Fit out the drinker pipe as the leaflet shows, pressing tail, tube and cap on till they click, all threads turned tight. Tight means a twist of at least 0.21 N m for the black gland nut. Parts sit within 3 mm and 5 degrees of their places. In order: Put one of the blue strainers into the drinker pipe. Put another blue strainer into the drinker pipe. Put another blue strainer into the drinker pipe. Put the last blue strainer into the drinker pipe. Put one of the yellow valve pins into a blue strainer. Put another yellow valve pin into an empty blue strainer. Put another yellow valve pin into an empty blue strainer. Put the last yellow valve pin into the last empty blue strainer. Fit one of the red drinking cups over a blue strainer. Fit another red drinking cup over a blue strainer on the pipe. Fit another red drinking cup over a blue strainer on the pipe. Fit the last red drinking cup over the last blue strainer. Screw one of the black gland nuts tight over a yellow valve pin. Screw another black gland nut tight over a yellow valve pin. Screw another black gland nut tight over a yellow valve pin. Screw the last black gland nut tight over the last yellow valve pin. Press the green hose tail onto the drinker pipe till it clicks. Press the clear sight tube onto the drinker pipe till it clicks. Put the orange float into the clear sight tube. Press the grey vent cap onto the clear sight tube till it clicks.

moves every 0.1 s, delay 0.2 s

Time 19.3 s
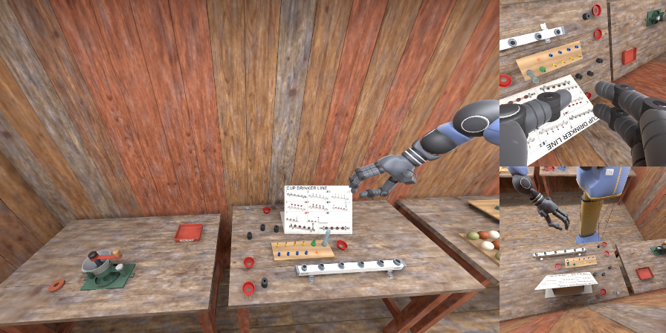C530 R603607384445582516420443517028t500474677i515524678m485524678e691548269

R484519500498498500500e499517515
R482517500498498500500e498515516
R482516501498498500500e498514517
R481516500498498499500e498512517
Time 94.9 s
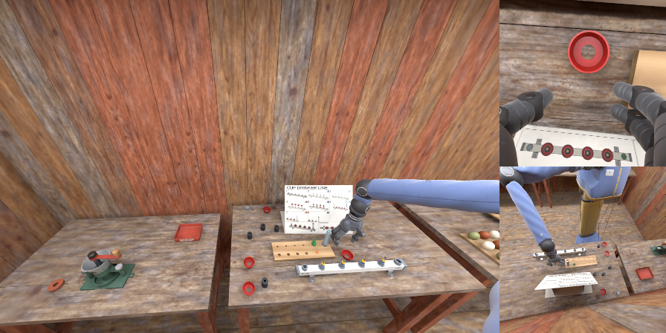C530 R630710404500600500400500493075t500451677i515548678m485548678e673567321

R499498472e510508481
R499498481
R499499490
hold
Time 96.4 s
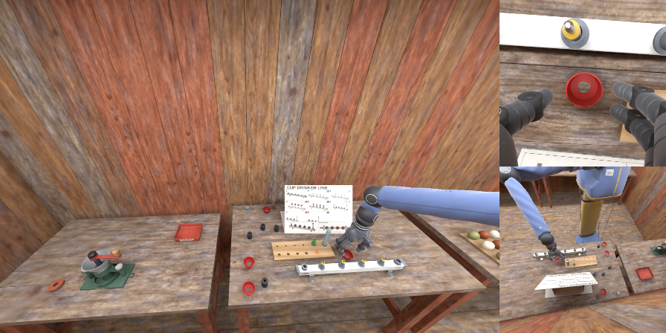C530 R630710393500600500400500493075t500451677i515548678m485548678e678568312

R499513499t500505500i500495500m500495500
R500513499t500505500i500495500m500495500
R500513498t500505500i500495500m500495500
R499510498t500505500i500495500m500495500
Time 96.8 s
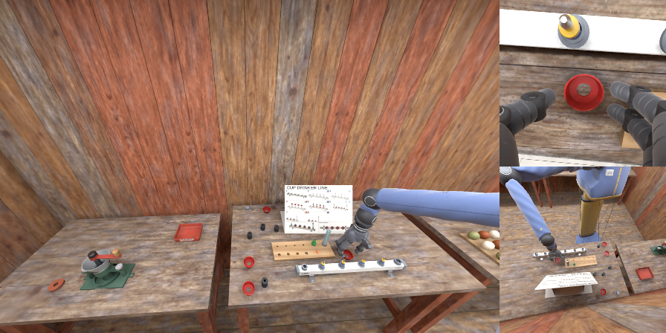C530 R630715393500600500400500493065t500455677i515543678m485543678e677570314

R499505498t500505500i500495500m500495500
Rt500505500i500495500m500495500
Rt500505500i500495500m500495500
Rt500506500i500494500m500495500
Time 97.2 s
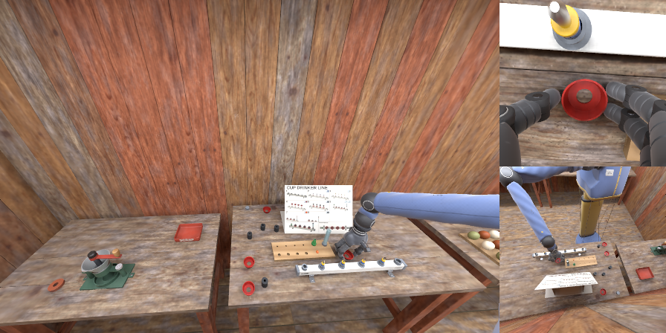C530 R630719392500600500400500493053t500461677i515537678m485537678e676571315

Rt500501500i500499500m500500499
Rt500504499i500498499m500497499
Rt500505498i500497499m500496499
Ri500496499
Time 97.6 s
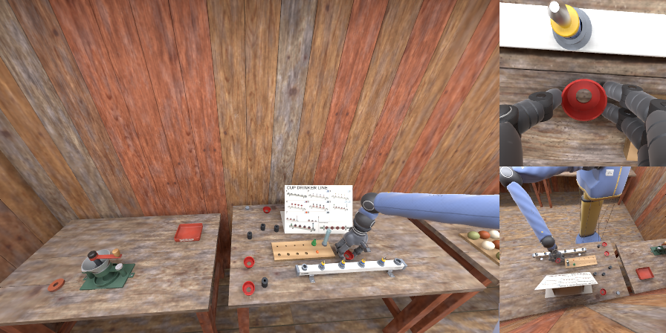C530 R630719393500600500400500493049t500463677i515534679m485535679e676571315

hold
hold
R499491499
R499481499
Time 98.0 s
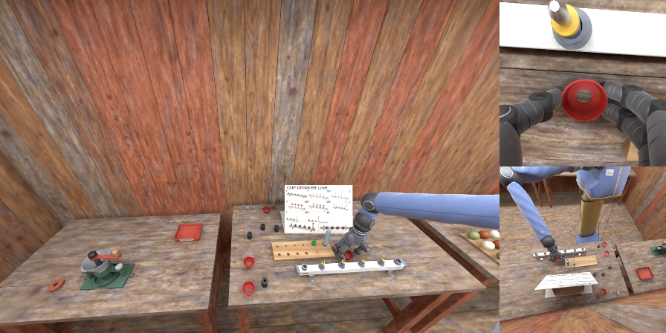C530 R630719393500600500400500493048t500464676i515535678m485535678e676571315

R496468497
R492457495
R483449491
R472448487e504490494
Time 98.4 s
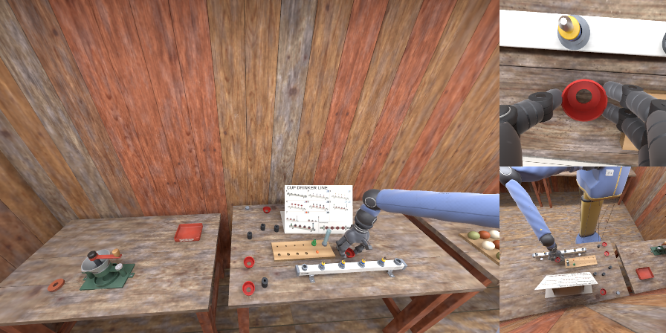C530 R629712392500600501400500493048t500464676i515534678m485535678e678569312

R459457481e501491501
R449470476e497494509
R442484472
R441493471
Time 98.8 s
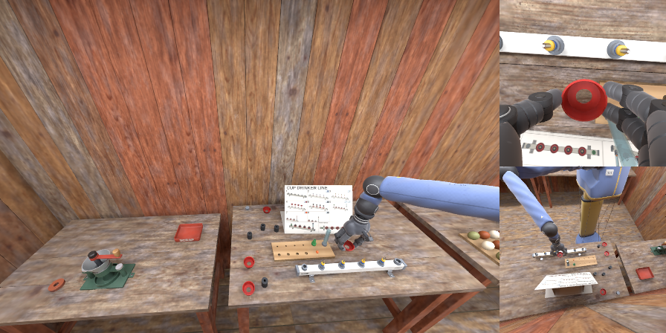C530 R618692387500600501400500493048t500464676i515534678m485535678e680565308

R444499472
R451500475499500500500
R465504482
R479507489e493500513
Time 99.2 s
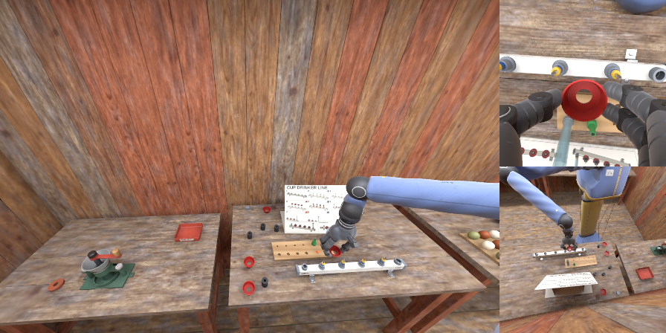C530 R592688374501600501400501493048t500464676i515534678m485535678e675565319

R491505494
hold
hold
hold
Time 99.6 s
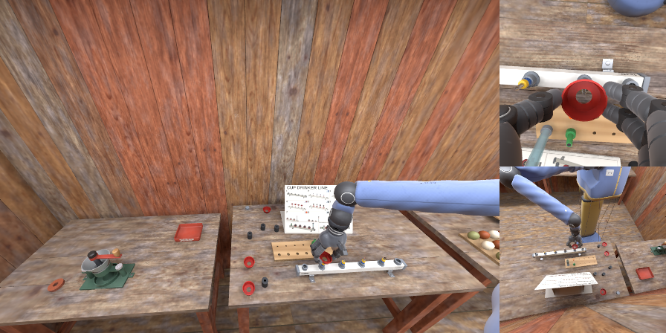C530 R585691370501600500400501493048t500464676i515534678m485535678e672565323

hold
hold
R498499499
hold
R499499499
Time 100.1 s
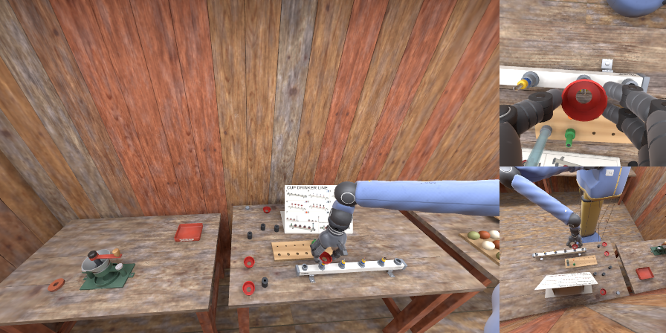C530 R585690370500600500400500493048t500464676i515534678m485535678e672565323

hold
hold
R500499499499500501500
R500500499
R500502499500500501500
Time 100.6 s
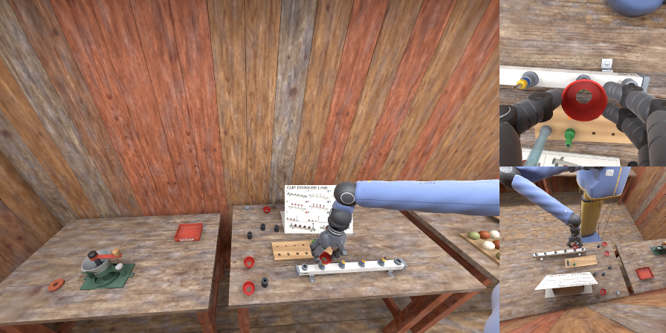C530 R585691370500600500400500493048t500464676i515534678m485535678e672565323

R499504498
R499510498
R499516499
R500518500500500500500
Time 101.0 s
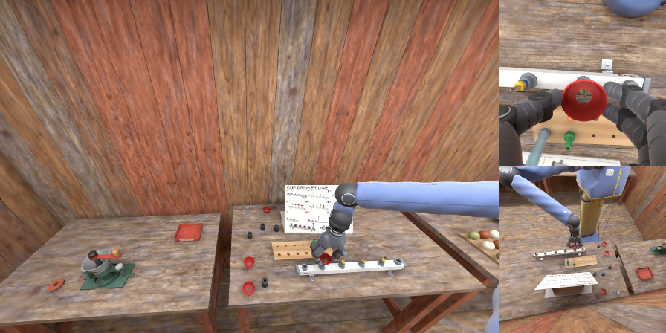C530 R585694370499600499400499493048t500464676i515534678m485535678e672566323

R500517499
R499512498
R499508498
R499508498
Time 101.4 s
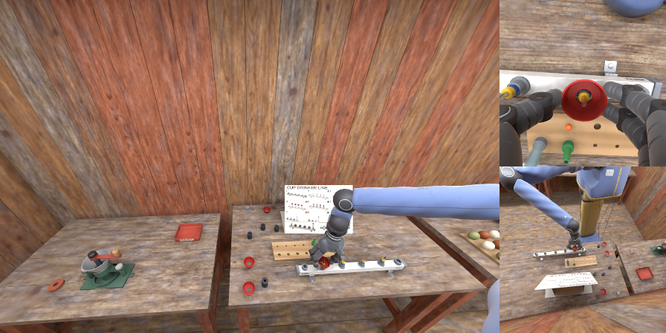C530 R585701370499600499400499493048t500464676i515534678m485535678e671568324

R500509499
R500506499
hold
hold
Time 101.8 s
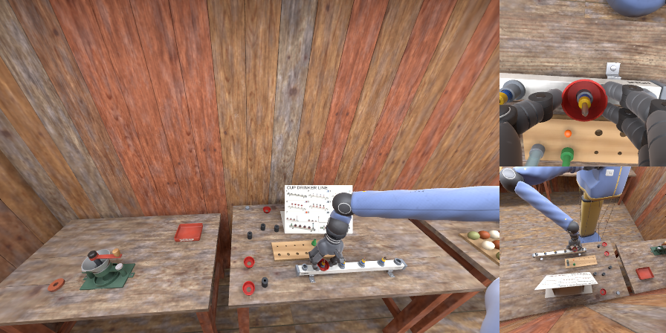C530 R585705370499600499400499493048t500464676i515534678m485535678e671569325

hold
Rt500502500i500498500m500498500
R499498499t500501500i500499500m500499500
R499497499t500498500i500502500m500501500
R499496499t500497500i500503500m500503500
R499492499t500496500i500504500m500504500
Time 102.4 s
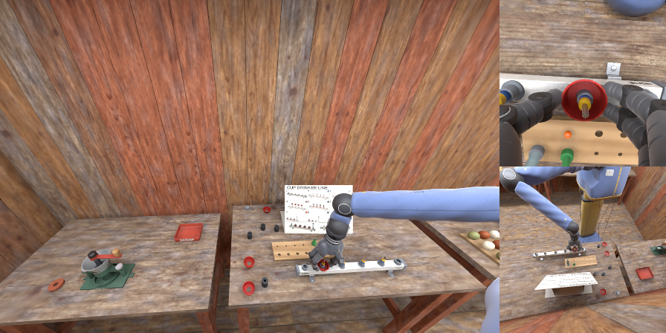C530 R585705370499600499400499493049t500464677i515535678m485536678e671569325

R499487498t500492500i500508500m500508500
R498481498t500490500i500511500m500510500e503492496
R497476499
R492469501t500495500
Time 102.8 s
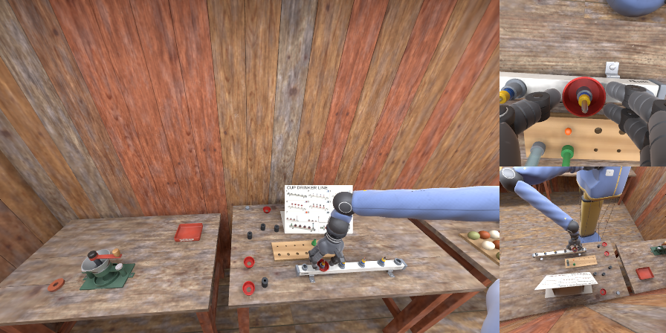C530 R585702370499600499400499493058t500459677i515539678m485540678e671569324

R484465501
R472470503
R460481504
R449495506e466496546
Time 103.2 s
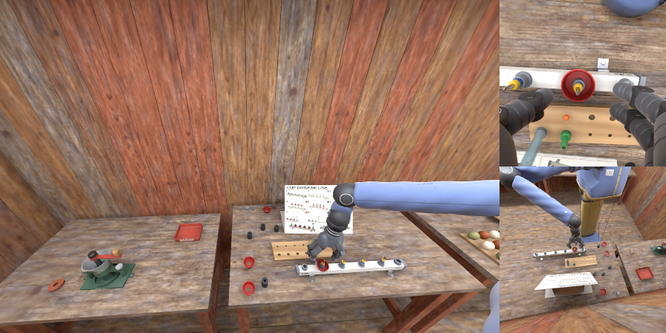C530 R580689371498600500400498493074t500451677i515548678m485548678e669564327

R442506507500500499500e458499552
R440514507e454503552
R441518506
R442518506
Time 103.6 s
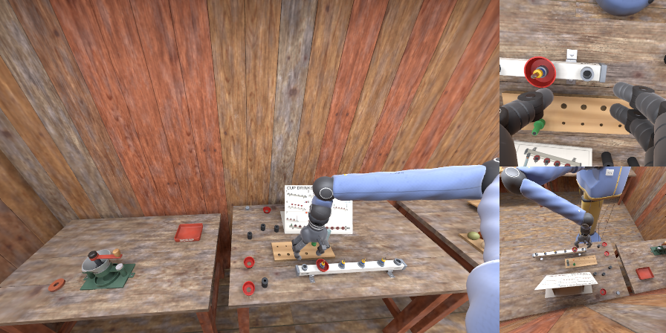C530 R558688373500600500400500493074t500451677i515548678m485548678e651564348

R442518505
R442518506501500500500e448513537
R442519506e444512535
R441519507
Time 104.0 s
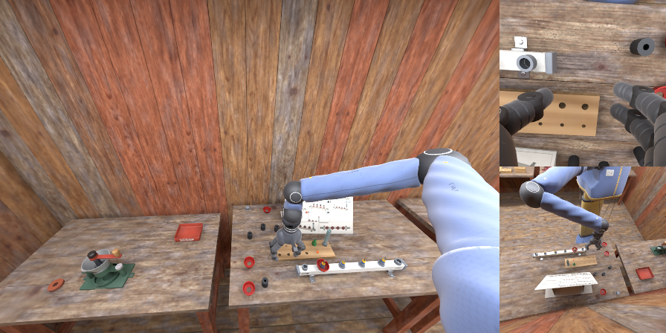C530 R534697375500600499400500493074t500451677i515548678m485548678e628569366

R442519506
R448516505
R456514504501500500500
R468510503e469510510
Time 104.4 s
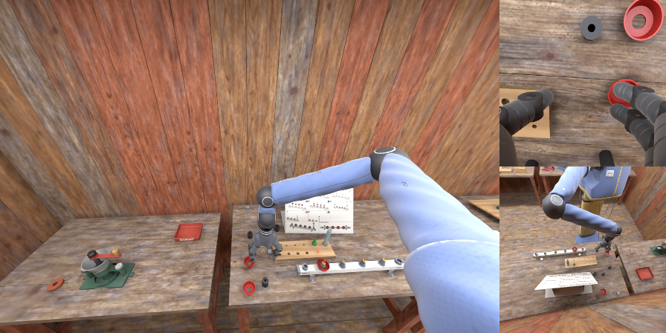C530 R509705378500600499400500493074t500451677i515548678m485548678e604575377

R479506502e480504506
R490502500
hold
hold
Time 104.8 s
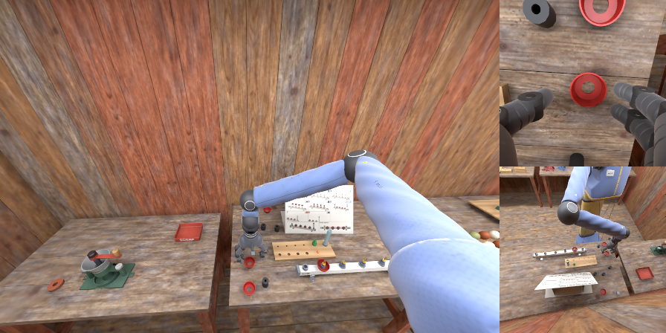C530 R497710380501600500400501493074t500451677i515548678m485548678e594578381

hold
R499504499t500504500i500496500m500496500
R499510499t500505500i500495500m500495500
R499514498t500505500i500495500m500495500
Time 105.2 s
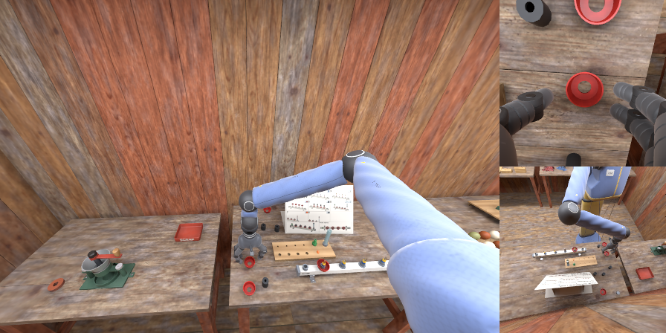C530 R497710380500600500400500493074t500451677i515548678m485548678e594579381

R499514499t500505500i500495500m500495500
R499513499t500505500i500495500m500495500
R499511499t500505500i500495500m500495500
Rt500505500i500495500m500495500
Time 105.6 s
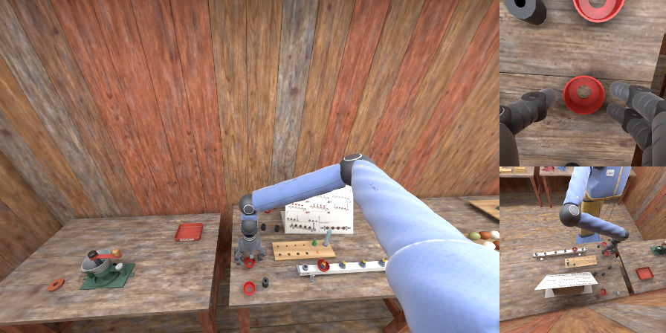C530 R497716380501600500400501493063t500457677i515542678m485542678e593583380

R500501499t500505500i500494500m500494500
Rt500505500i500495500m500495500
Rt500505500i500494500m500495500
Rt500501500i500499500m500499500
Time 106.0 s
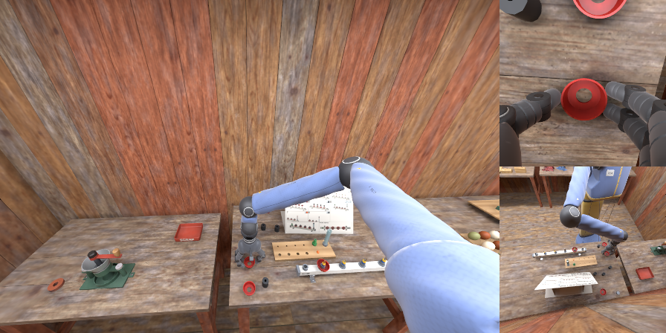C530 R497719380500600500400500493051t500463677i515537678m485537678e593584380

Rt500503499i500497499m500497499
Rt500504499i500496499
Rt500505499m500496499
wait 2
R501493499
R505486498
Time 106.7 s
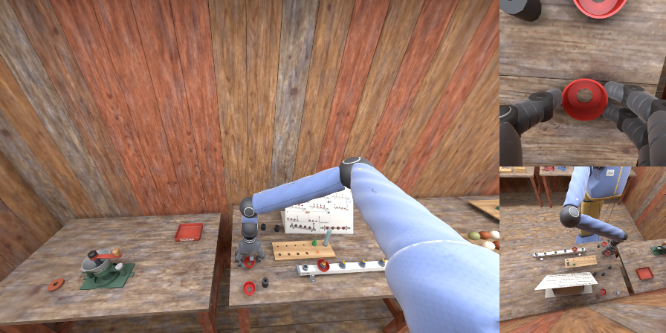C530 R497719380500600500400500493049t500464677i515536678m485536678e593584380

R516481497
R529480496e532485491
R543479495e545483485
R552478494e554483479
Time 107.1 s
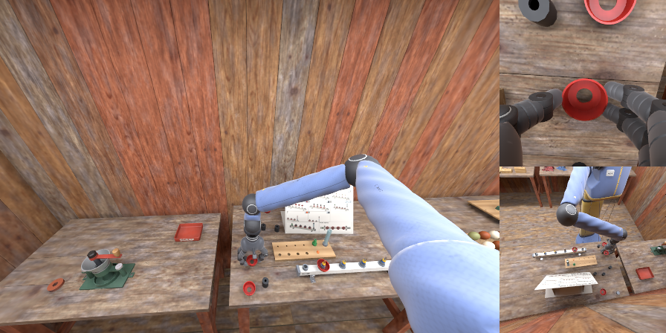C530 R504712379500600500400500493049t500464677i515536678m485536678e601580378

R557479493e556482475
R557479494e556484471
R557479494e556485467
R556478494e554485464
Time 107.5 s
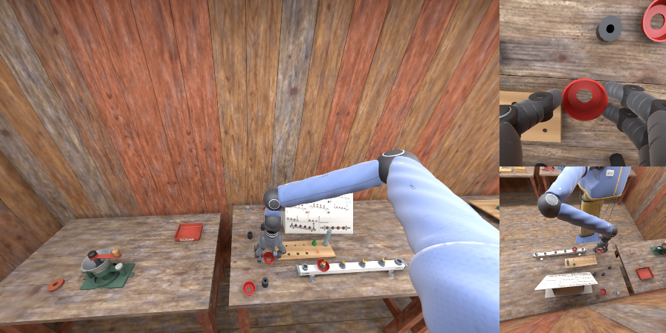C530 R527703377500600501400500493049t500464677i515536678m485536678e624572368

R557479493e553488460
R556479494e552489457
R557479494e551489454
R557479494e546490452
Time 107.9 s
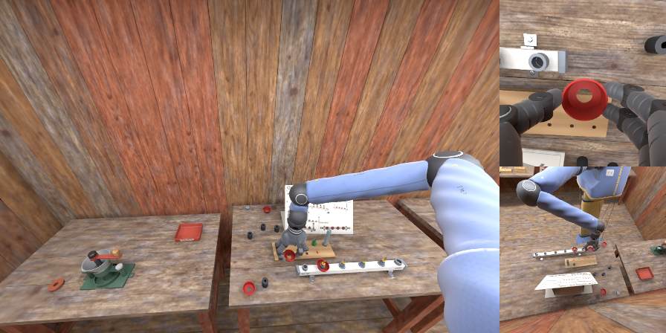C530 R552695376500600501400500493049t500464677i515536678m485536678e648566352

R556479493e544494449
R556478494e541495447
R557480494e539499445
R557482494e534501445
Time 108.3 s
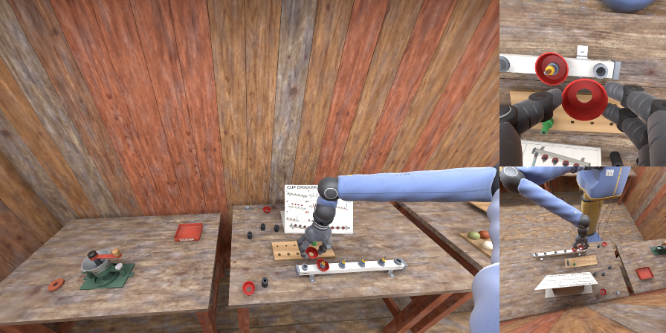C530 R577686374500600501400500493049t500464677i515536678m485536678e667562330

R556488494e529503448
R552495494e524505453
R541507495e516505466
R529516497
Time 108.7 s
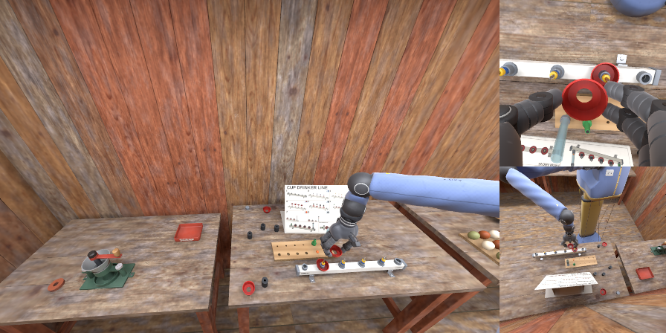C530 R601681373500600500400500493049t500464677i515536678m485536678e680563308

R516518499
R506516499
R500509499500500500500
hold
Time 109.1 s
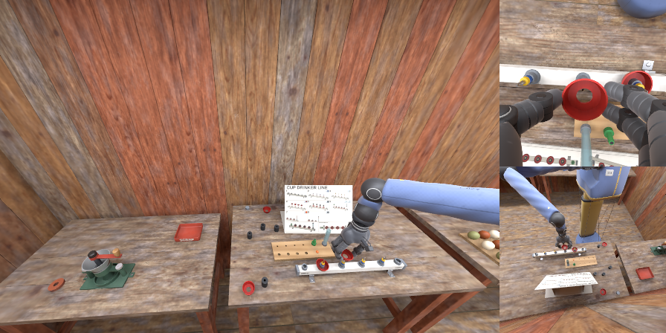C530 R610688373500600500400500493049t500464677i515536678m485536678e682565303

R499498498
hold
hold
R499501499
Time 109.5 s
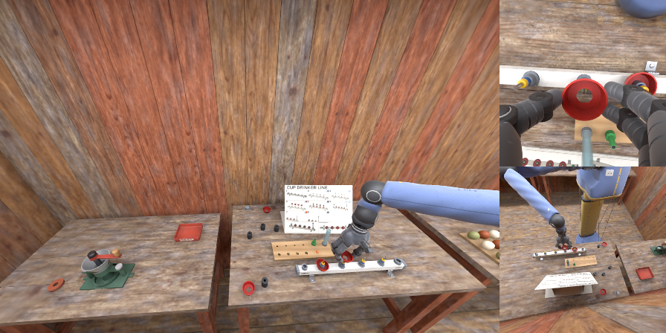C530 R610690372500600500400500493049t500464677i515536678m485536678e682565303

R499505499
R499512499
R500517498
R500520498
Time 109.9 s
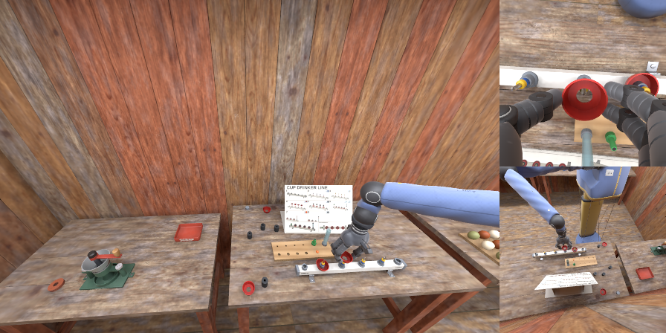C530 R610693372500600500400500493049t500464677i515536678m485536678e682566304

R500518499
R499512499
R499507498
R499508498
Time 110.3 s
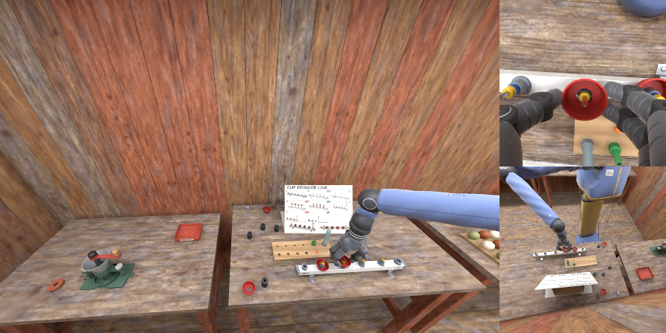C530 R610701372500600500400500493049t500464677i515536678m485536678e681567306

R499510498
R499506499
hold
hold
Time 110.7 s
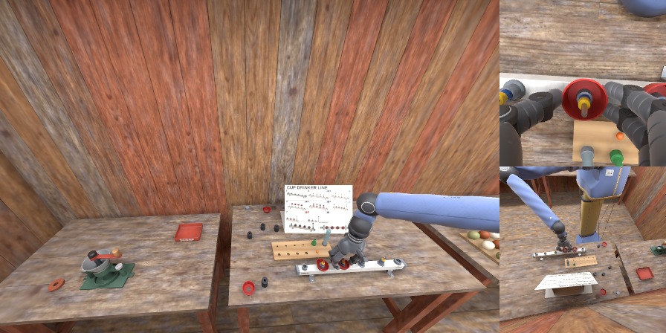C530 R610705372500600500400500493049t500464677i515536678m485536678e680568308

hold
Rt500502500i500498500m500498500
Rt500501500i500499500m500499500
R500497499t500498500i500502500m500502500
R500496499t500497500i500503500m500503500
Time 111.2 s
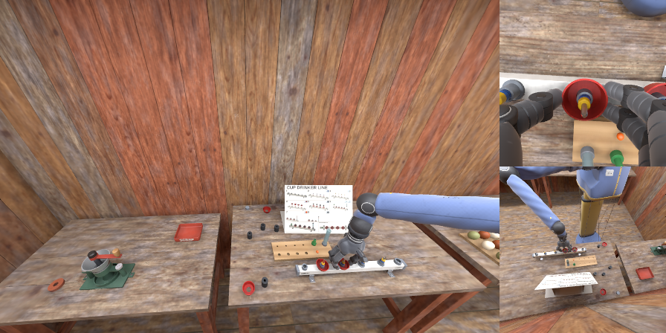C530 R610705372500600500400500493050t500464677i515536678m485536678e680568308

R499492499t500496500i500504500m500504500
R498486499t500492500i500508500m500508500
R498478499t500489500i500510500m500510500
R495473501
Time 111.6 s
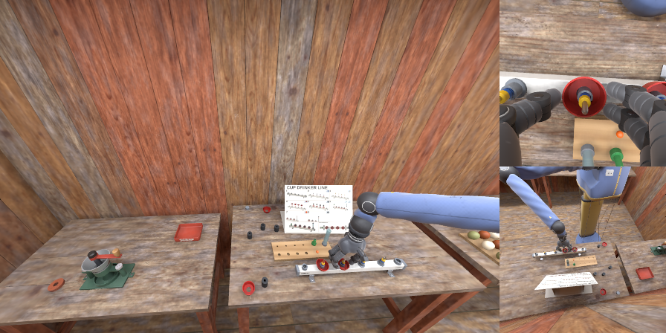C530 R610703372500600500400500493056t500460677i515539678m485539678e680568307

R485471507
R474472516e490492524
R460481526e480490542
R450491532e470492555
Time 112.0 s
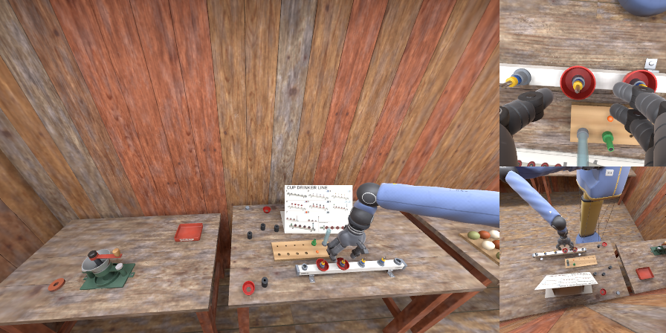C530 R604691376500600500400500493075t500451677i515548678m485548678e679565310

R445500535e463495560
R444505535
R444507534
R445508534
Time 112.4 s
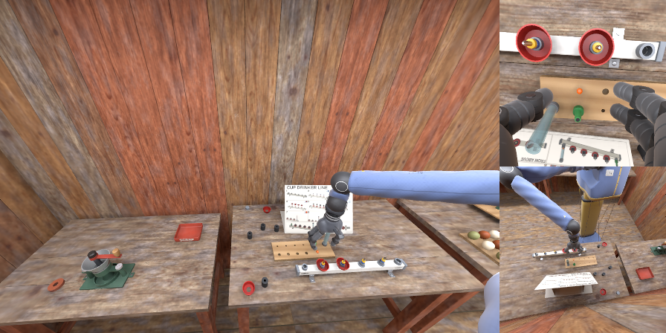C530 R585689388501600500400500493075t500450677i515548678m485548678e668562328

R445508535e454503549
R444509534e450503546
R445509535
R445509536
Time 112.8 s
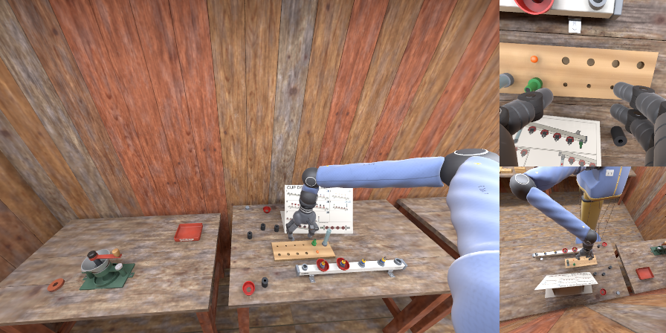C530 R558695405500600499400500493075t500450677i515548678m485548678e642563356

R447509537
R448509540e445510533
R453510545e443507530
R459510549
